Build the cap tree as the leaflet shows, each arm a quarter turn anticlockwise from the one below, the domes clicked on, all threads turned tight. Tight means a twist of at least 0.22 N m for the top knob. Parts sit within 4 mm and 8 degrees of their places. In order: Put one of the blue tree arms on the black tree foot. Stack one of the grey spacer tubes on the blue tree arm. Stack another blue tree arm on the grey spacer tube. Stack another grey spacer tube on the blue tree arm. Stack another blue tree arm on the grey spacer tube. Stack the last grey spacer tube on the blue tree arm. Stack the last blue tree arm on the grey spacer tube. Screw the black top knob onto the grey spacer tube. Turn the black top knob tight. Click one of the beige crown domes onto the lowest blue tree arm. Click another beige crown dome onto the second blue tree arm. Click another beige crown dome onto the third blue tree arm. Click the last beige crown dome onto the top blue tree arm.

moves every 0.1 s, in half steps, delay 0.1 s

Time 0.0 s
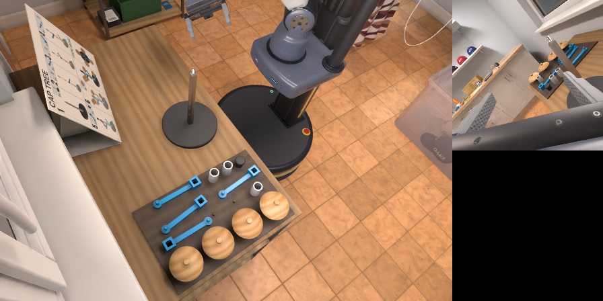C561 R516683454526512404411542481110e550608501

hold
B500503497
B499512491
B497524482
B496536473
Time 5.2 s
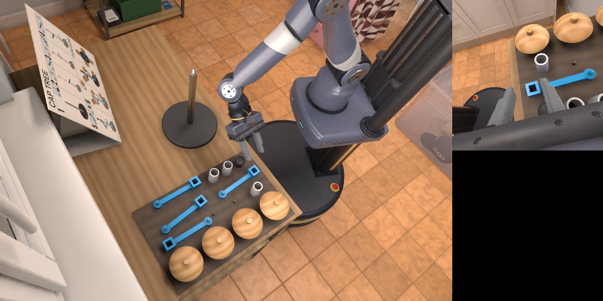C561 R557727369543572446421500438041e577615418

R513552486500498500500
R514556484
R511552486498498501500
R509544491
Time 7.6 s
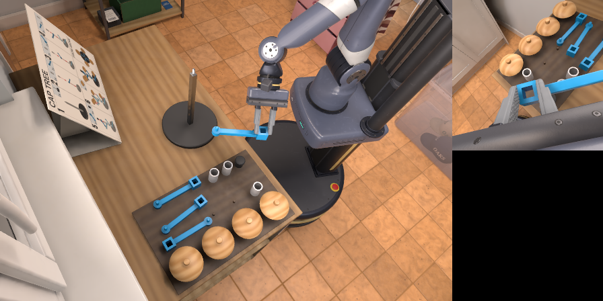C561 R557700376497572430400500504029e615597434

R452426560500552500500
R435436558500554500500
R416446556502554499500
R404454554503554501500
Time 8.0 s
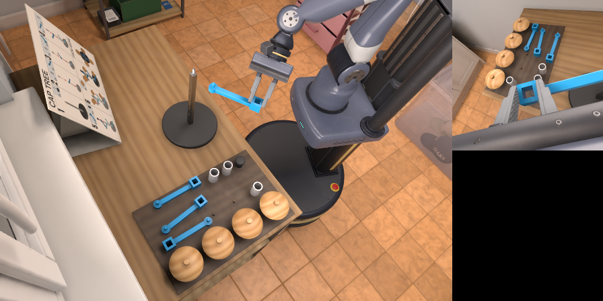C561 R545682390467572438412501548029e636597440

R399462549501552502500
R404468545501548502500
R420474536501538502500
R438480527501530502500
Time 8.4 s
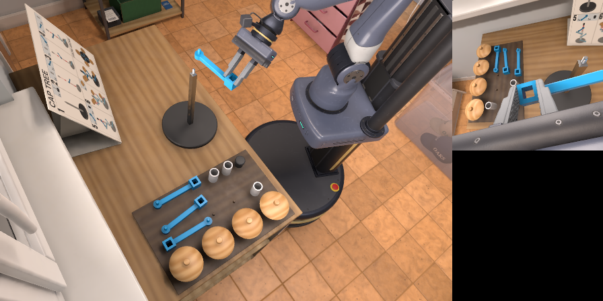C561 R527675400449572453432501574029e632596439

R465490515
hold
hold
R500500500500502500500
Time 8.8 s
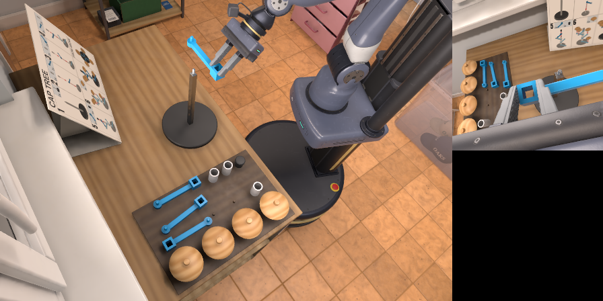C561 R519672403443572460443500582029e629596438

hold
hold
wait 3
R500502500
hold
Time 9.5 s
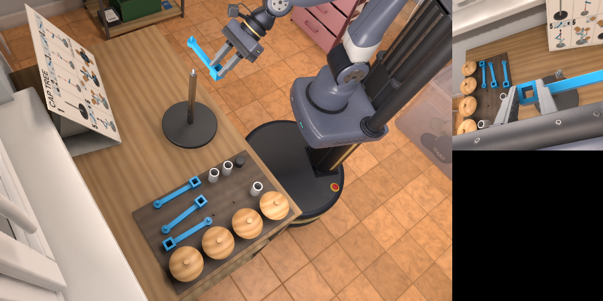C561 R519672403442572460444500583029e629596438

hold
hold
R478502514502498499500
R455504525
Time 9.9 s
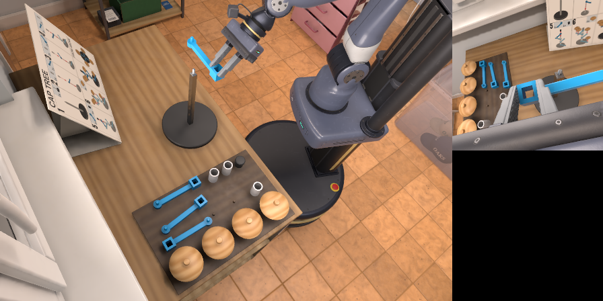C561 R517672404443572460443500582029e627596438

R438506532502500499500
R436506533504500500500
R448512526
R469520518
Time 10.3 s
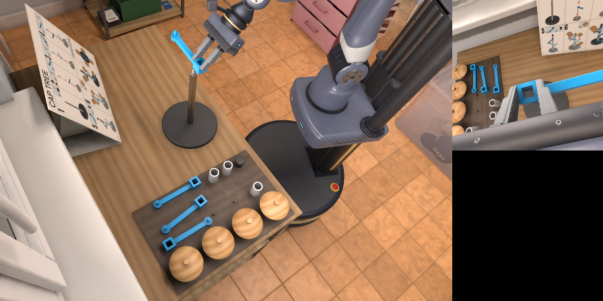C561 R506674410444573462443499582029e617597437

R485524510
R496528505
R501532502
R503538501
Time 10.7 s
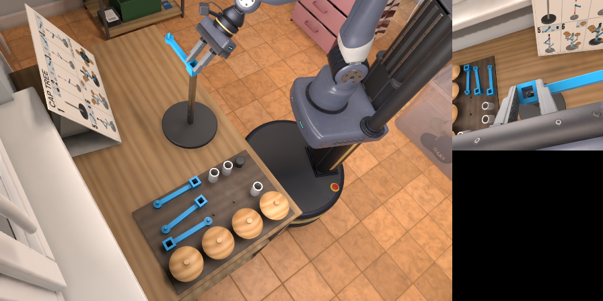C561 R502680411444573462443499582029e611598437

R503554501
R503574501
R501588502
R502594504
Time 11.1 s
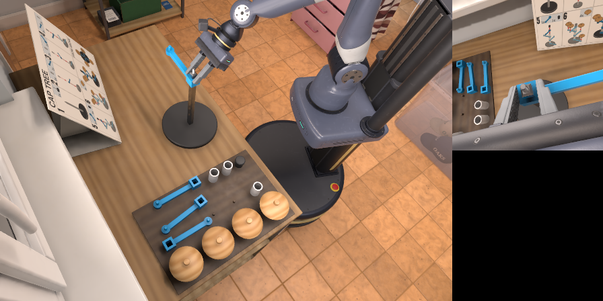C561 R502696411443573461443499582029e601600437

R504598503502502499500
R504598503
R504602503
R504600503
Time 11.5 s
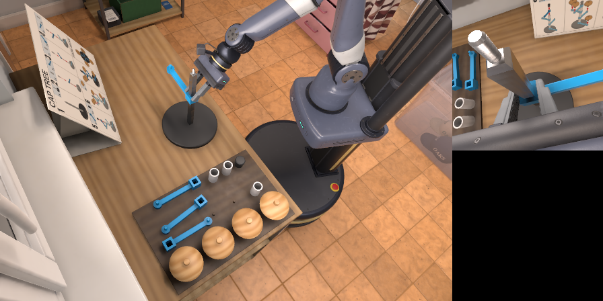C561 R502715411443573462443498582029e590605436

R504598503
R506596504
R506582504
R506566504501500497500
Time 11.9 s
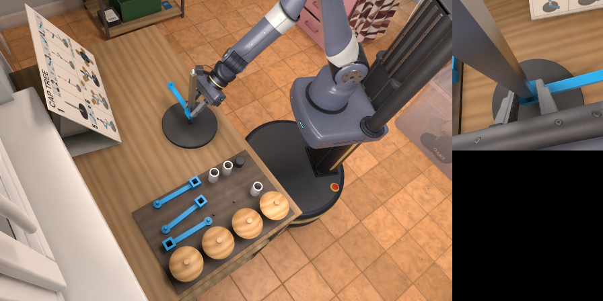C561 R502736411443572462443498582029e573615435

R506548504
R506532504
R506518504
hold
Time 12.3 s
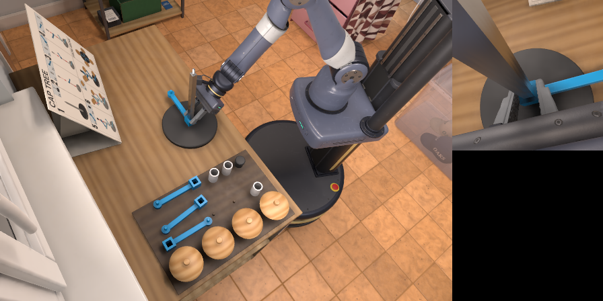C561 R502745411443572461443499582029e564623434

hold
R506500504503500496516
hold
hold
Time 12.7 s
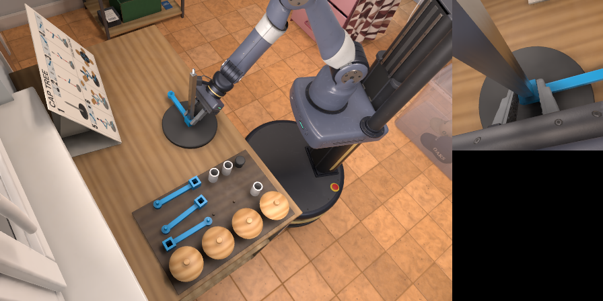C561 R503746411444573462443499582035e564623435

R500498500500500500500
R503494501
R513476509
R527456518
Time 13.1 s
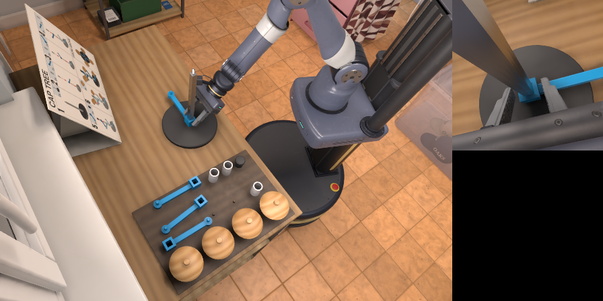C561 R504744412444573462443499582045e566621435

R540442522500498500500
R548440516500494500500
R558450486498480501500
R566462453498466501497
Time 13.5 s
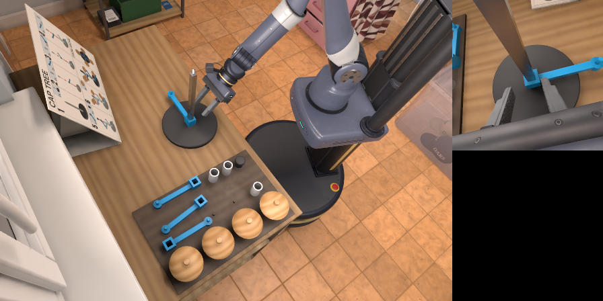C561 R512733415445573460440499580045e575613438

R569480424500458500500
R569492406499452498500
R570498399497448499500
R570498404497448499500
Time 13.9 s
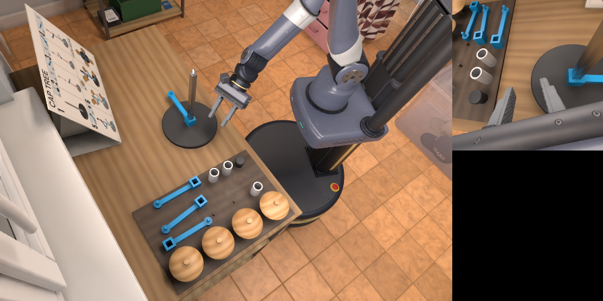C561 R527729398461573444418499557042e583609434

R570498404497446499500
R570498404497446499500
R572500403496448497500
R571498406496448497500
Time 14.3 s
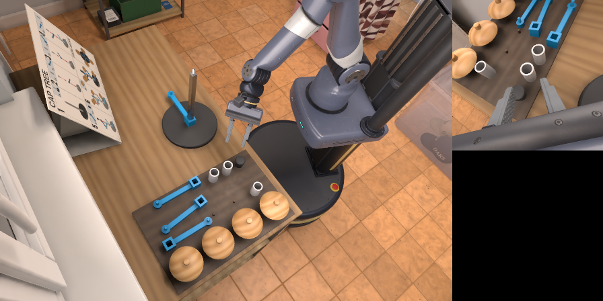C561 R542729377486573433402500521042e584609426

R569496406497448499500
R567496412497450499500
R557498426497460499500
R540498450497470499500
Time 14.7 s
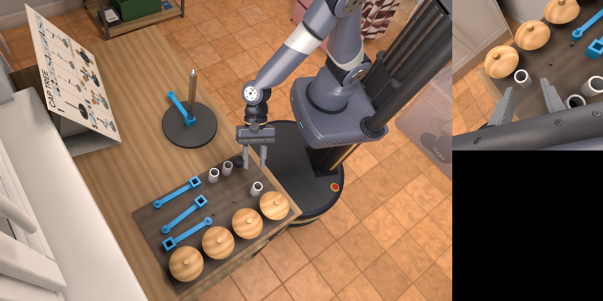C561 R558729356513572432402501482042e584611414

R522498473
R507498492499494498500
hold
hold
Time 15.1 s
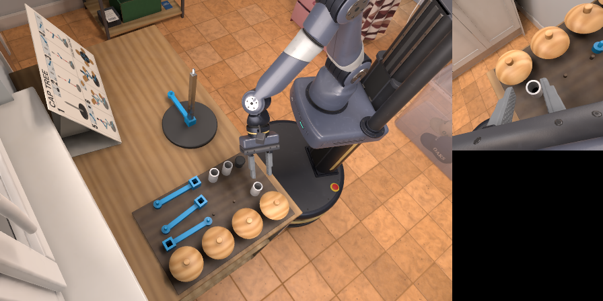C561 R561729352519572433403501474042e584612412

R500524491
R500546482499500503500
R500556478
R502552481
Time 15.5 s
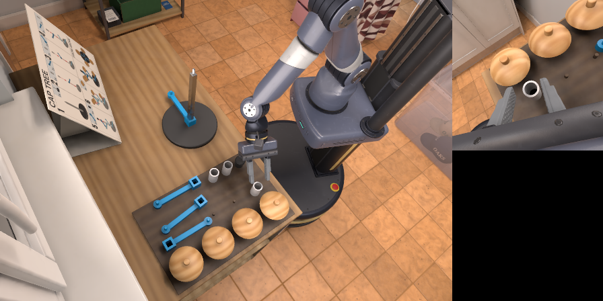C561 R561735350519572433403500474042e581616408

R503546487
R503536492
R503522496
R500508500500502500477
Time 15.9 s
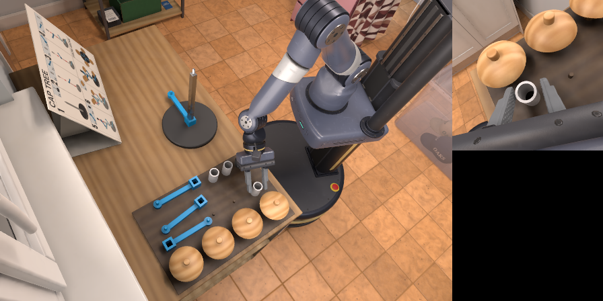C561 R561745346519572433404500474042e575623402

R501500502
hold
hold
R501494502
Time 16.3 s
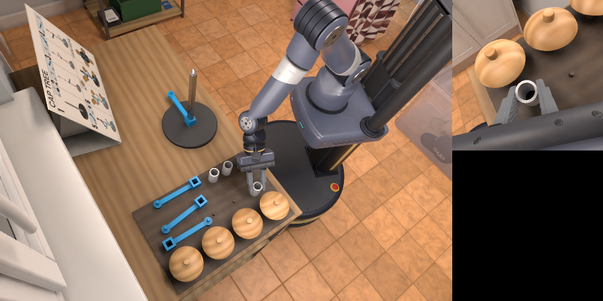C561 R561745346518572432403500475029e575624401

R499474503
R496448505499504503500
R484430517502520508500
R472422528505536515500
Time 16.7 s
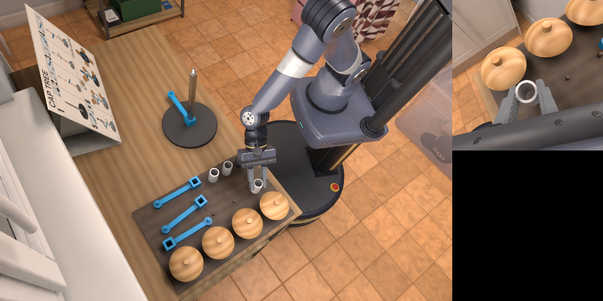C561 R560738347515572432403499478029e578620404

R465418536507548519500
R462418540506552520500
R461416542501552520500
R461416542500552518500
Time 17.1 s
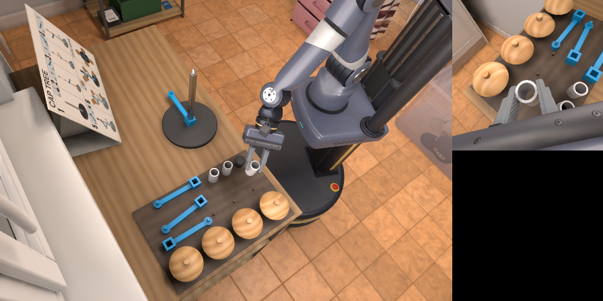C561 R552720355481574435402486513029e596605415

R460416545499552516500
R458418546497552515500
R457426549495554512500
R456430554493554508500
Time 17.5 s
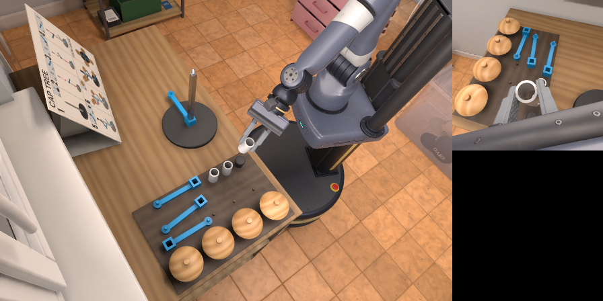C561 R543703364450569448416476549029e614598427

R452434560491556505500
R450438566492558502500
R450446570492560497500
R448448574489562497500
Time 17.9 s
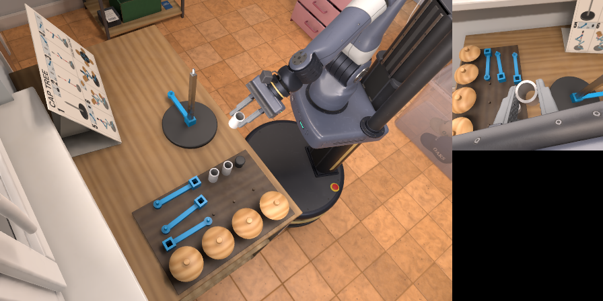C561 R532688380429565473450480584029e625596436

R449450576487564496500
R449450576486564494500
R450452573485564492500
R455456570487560491500
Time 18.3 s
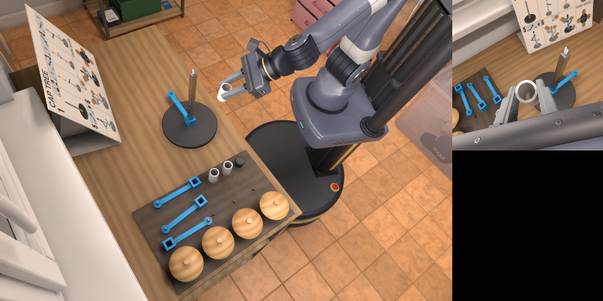C561 R523678394425567498488491599029e626596437

R464464557487550493500
R472472541488538495500
R483484524494522496500
hold
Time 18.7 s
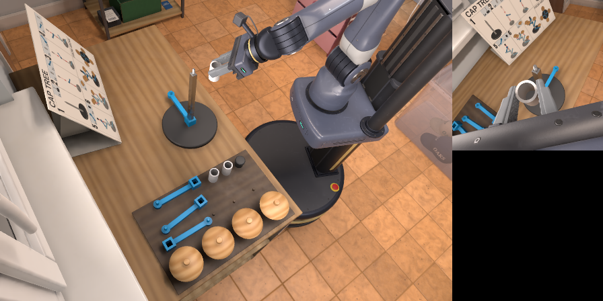C561 R516671405432571515522500598029e623596435

hold
hold
R477500512
R452500525
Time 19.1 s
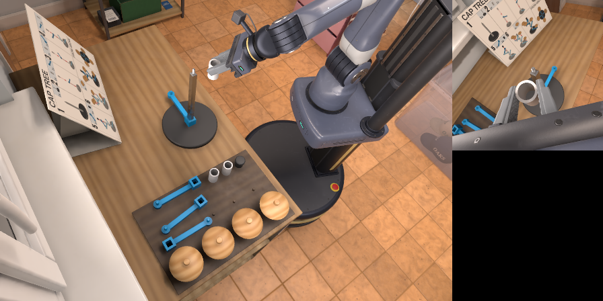C561 R514671406432571516523500597029e622597434

R439502531
R444504531
R462514522
R483522511
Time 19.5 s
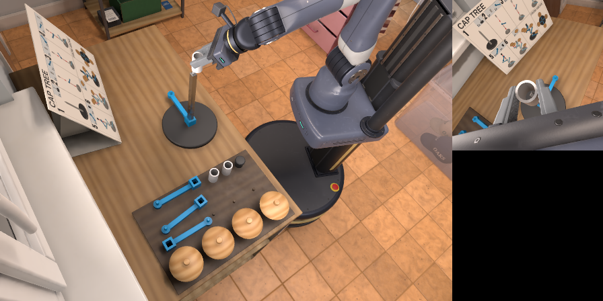C561 R503672412432572516523500597029e615597432

R496528505
R501532502
R501536502
R500544500
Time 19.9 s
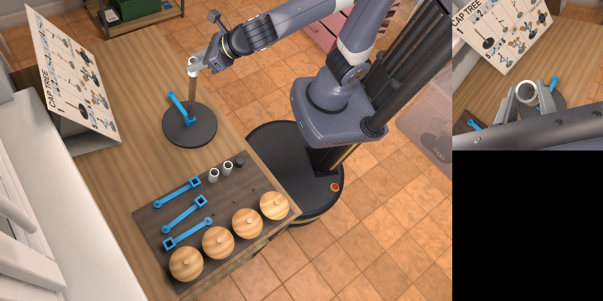C561 R501679412432571516523500597029e611598431

R501566502
R501584502
R501594502
R499598503499500503500
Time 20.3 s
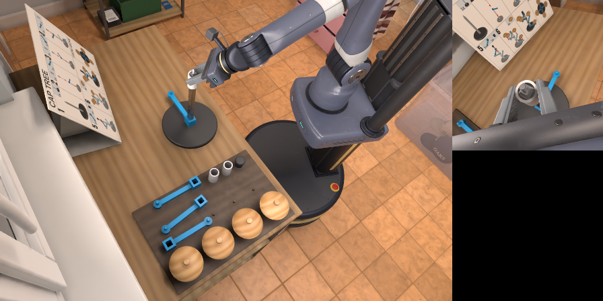C561 R501694412432571516523500597029e605600428

R499598503
R501600502
R501598502
R498596501
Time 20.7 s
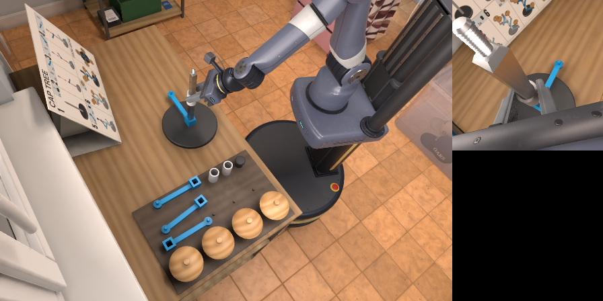C561 R501716412431571516523500597029e591606423

R501580502
R501560502
R501546502
R500532500
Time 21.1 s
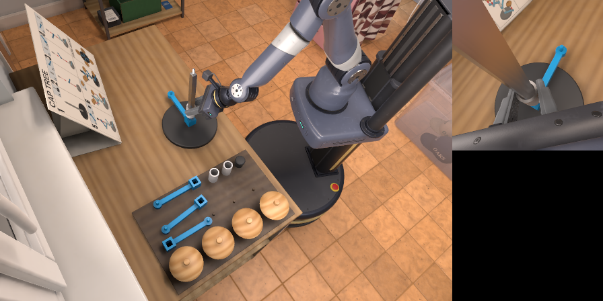C561 R501733412432571516523500597029e578615417

R501516502
hold
hold
hold
hold
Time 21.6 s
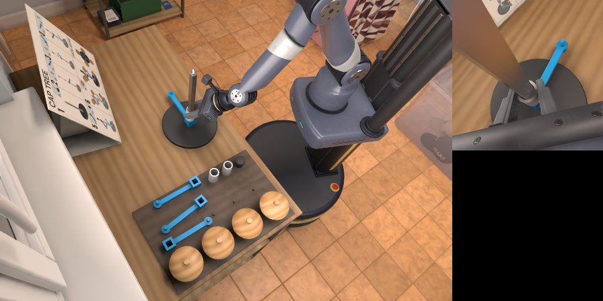C561 R501736412431571516523500597029e574618416

hold
R501496502
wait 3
R501500502500500500517
hold
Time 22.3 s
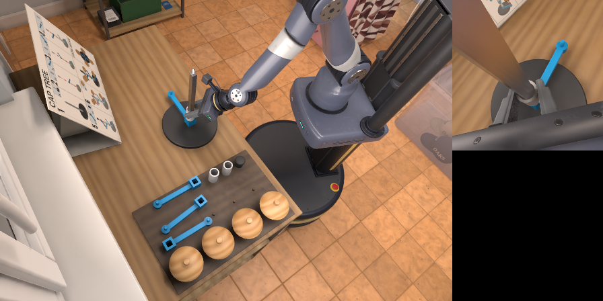C561 R501736413431571516523500597029e575617416

hold
hold
hold
hold
R508488498
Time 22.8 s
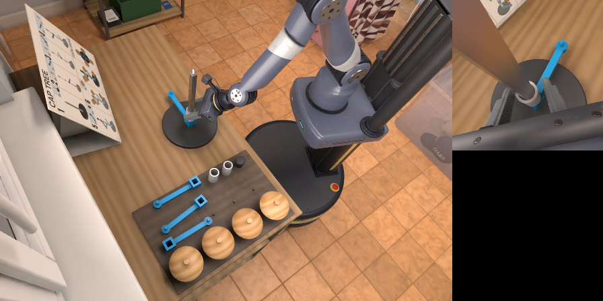C561 R501736413431571516523500597046e574618416

R524468494
R543460483500504500500
R553464464500512500500
R559478445503522501495
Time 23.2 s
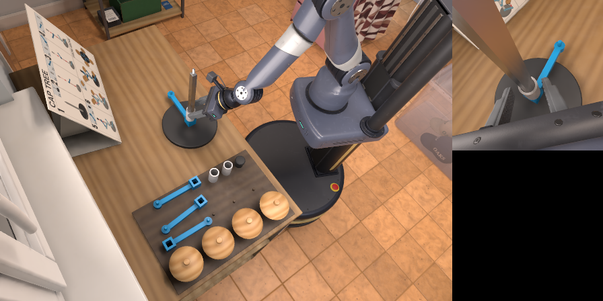C561 R506731411432571516524500597046e580613416

R561494431503528501500
R553504419500532500500
R537506409500534500500
R518506403500534500500
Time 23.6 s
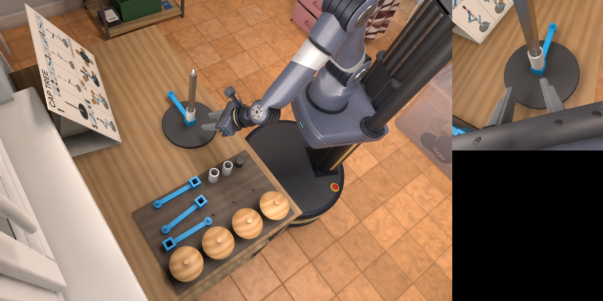C561 R518728396436570530542500591041e588613404

R499506402500534500500
R484506403500534500500
R477506402500532500500
R476506404500530500500
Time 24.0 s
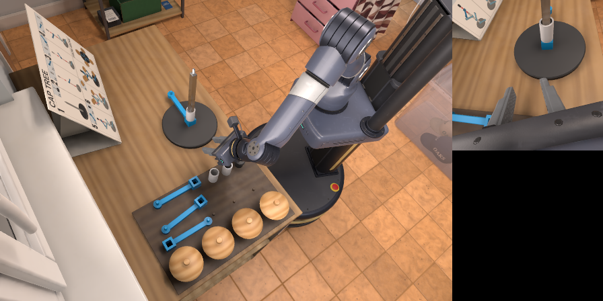C561 R519730374445570546564500577041e587624388

R475506407500530500500
R479504419500526500500
R484502438498520501500
R490498463499512503500
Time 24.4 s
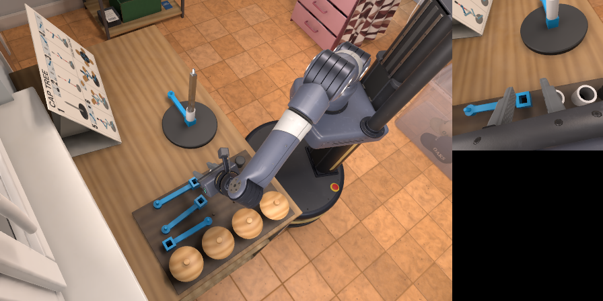C561 R514731354458570557580499561041e582641375

R495498485
hold
hold
hold
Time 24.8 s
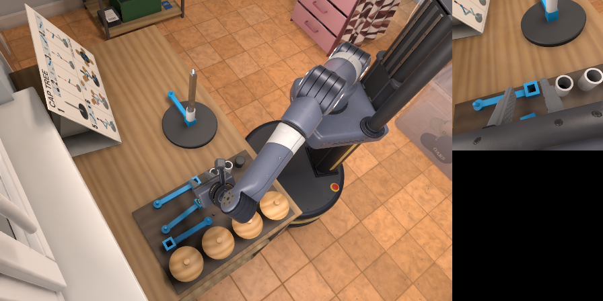C561 R513731349460570559583500556041e580647372

hold
R497520511
R491542518
R486554521
R487552518498498501500
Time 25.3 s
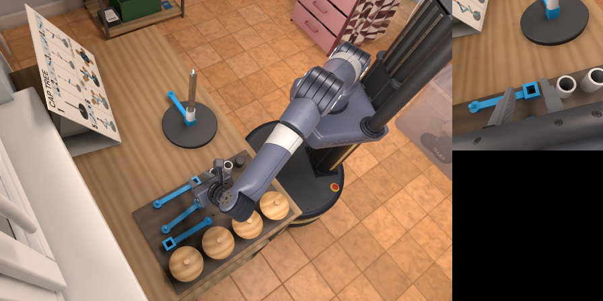C561 R511736351460570559583500556041e579649372

R492544515
R497534511
R499520507
R500508504
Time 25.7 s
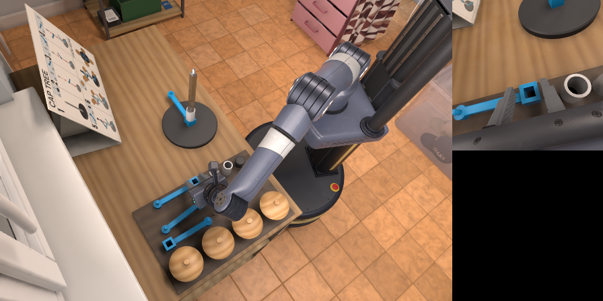C561 R509747354459570558582500557041e576654371

R501500502
R501498502499500498477
R503498501
R501498502500500500500
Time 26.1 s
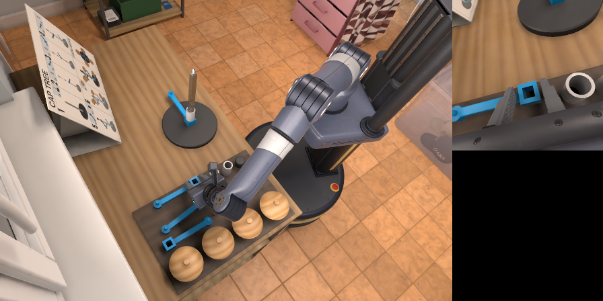C561 R509747354460570558582500557041e576655371

hold
hold
hold
R501494502
R501474502
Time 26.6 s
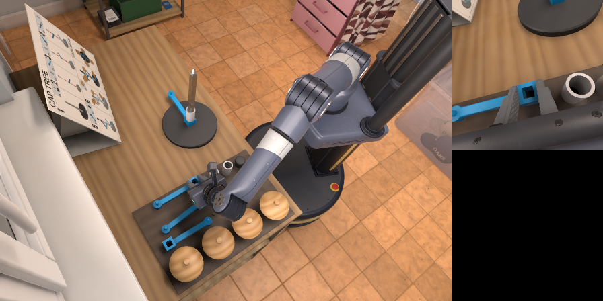C561 R509747354460570558582500557029e576655371

R501450506
R500430522
R500420540
R500416552
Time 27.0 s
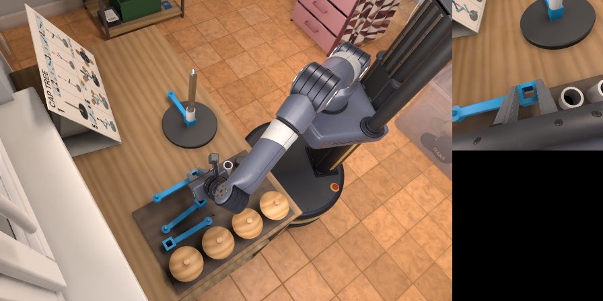C561 R509736357460571558582500557029e577648374

R500412556
R500412558
R499414559
R499414559
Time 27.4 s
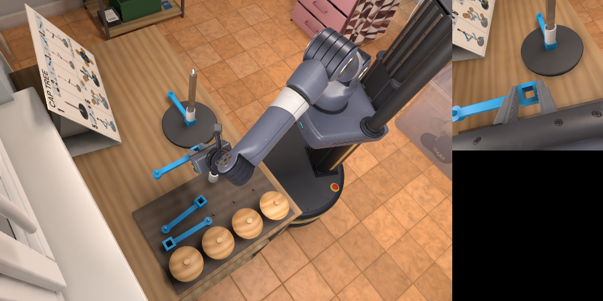C561 R509717369459571558582500557029e581631385

R499414559
R500414561
R499414559
R500414558
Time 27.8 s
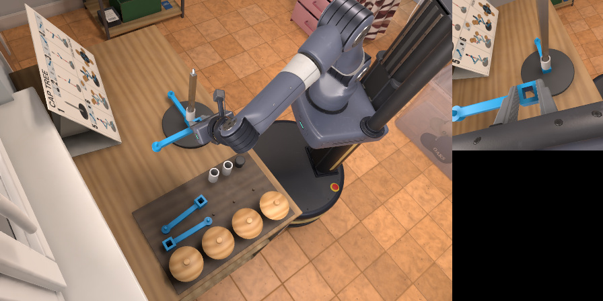C561 R508696383459570558582500557029e587616399

R500416558
R500416556
R499420555
R499438543
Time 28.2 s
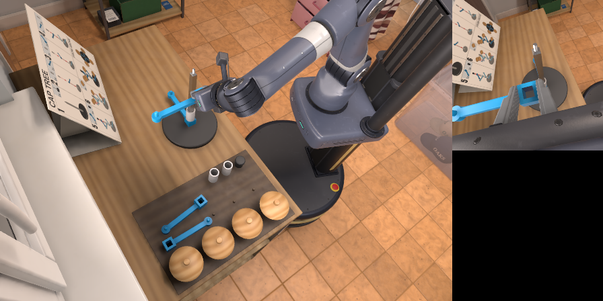C561 R508681394460570558582500557029e592610408

R498454532
R500474518
hold
hold
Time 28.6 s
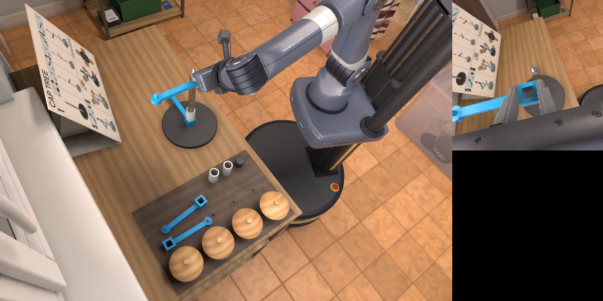C561 R508673399460570559582500557029e596606413

hold
hold
R492500524
R482502549498500501500
R478504563
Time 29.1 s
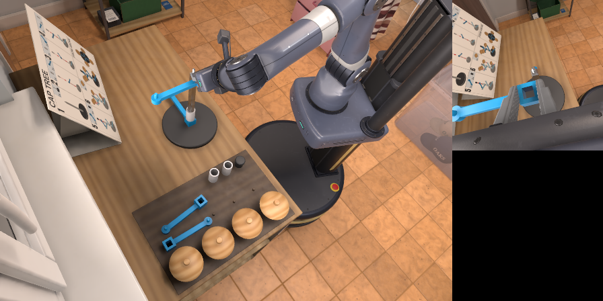C561 R507673401460570559582500557029e596606414

R480506562
R488512542
R496522522
R499528507
